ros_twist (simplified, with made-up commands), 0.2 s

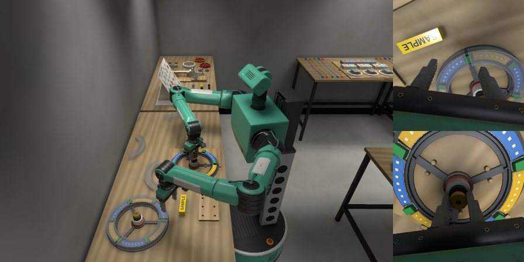R 404 -15 84, 1 0 -100, 81 59 1, 28. L 578 338 128, 0 0 -100, 66 75 0, 73. Base. Camera 577 1145 1104, -13 -80 -58, -99 17 -1

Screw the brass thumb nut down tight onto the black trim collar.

right_twist: {linear: {x: 0.000, y: 0.000, z: 0.000}, angular: {x: -0.01, y: 0.02, z: -1.93}}
right_gripper: {position: 0.000}
left_twist: {linear: {x: 0.000, y: 0.000, z: 0.000}, angular: {x: 0.00, y: 0.00, z: 0.00}}
left_gripper: {position: 0.073}
cmd_vel: {linear: {x: 0.000, y: 0.000}, angular: {z: 0.00}}
